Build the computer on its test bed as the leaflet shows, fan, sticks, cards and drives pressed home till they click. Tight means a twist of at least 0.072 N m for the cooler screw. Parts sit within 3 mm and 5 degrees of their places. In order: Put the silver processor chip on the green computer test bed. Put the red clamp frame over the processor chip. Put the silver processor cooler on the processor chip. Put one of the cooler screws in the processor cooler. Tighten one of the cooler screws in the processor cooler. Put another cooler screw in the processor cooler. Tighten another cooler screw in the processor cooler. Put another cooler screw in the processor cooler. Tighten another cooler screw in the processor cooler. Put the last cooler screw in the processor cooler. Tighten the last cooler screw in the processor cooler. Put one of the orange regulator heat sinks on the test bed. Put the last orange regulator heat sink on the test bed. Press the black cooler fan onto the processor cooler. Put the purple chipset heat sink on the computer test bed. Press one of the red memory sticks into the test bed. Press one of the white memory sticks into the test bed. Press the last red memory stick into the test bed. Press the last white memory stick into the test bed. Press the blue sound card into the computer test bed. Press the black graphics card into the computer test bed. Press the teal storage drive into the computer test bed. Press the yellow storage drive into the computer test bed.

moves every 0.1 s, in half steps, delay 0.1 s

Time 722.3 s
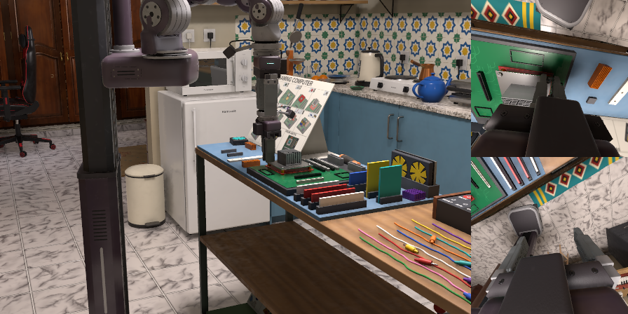C514 R518558599499600501514501401094e489440617 L523616704501600500464500593013e513488708

hold
hold
L497498505498452502500
L495498505498404502500
L497498505498384500500
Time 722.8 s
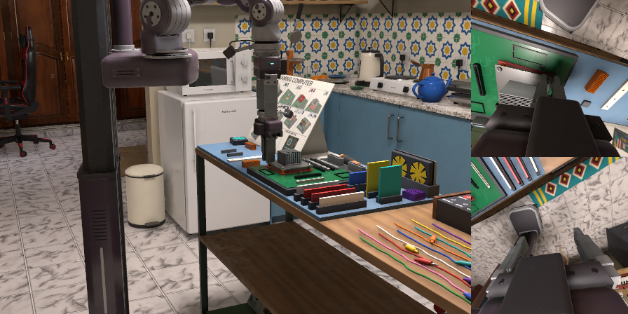C514 R518558599499600501514501401094e489440616 L523615704500600500443500582013e512489708

Re495506503 L495500505500384500500
L495500505500384500500
L495500503500384500500
L494498501498386500500
L496498501498384502500
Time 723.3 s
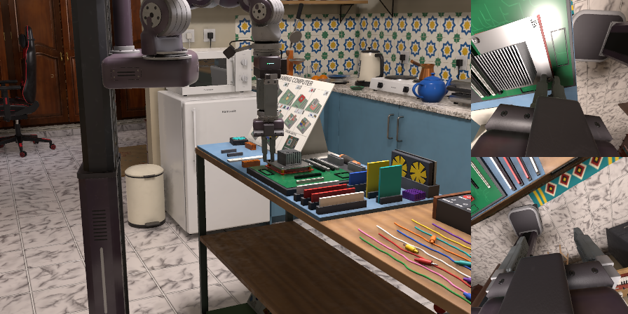C514 R518558599499600501514501401094e488440617 L523616704500600500401500489013e514488708

L498498500498386502500
L498500500498388500500
L498500500500388500500
L498498502500388500500
L496498501498388500500
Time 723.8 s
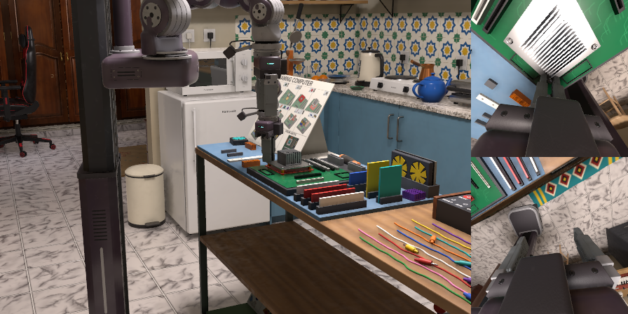C514 R518558599499600501514501401094e489440617 L523616704500600500461500408013e514488708

L498498500498386500500
L498498502498388500500
L498498502498388500500
L498500502498386500500
L498500502498386500500
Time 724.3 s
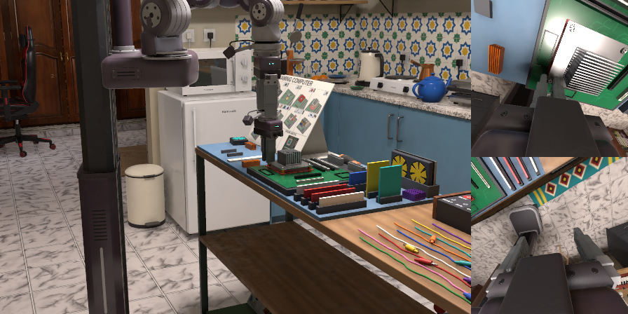C514 R518558599499600501514501401094e488440617 L523615704500600500562500422013e514488708

L498498502498388500500
L498498502498388500500
L498498502498386500500
L498498502500386500500
L498498500500388500500
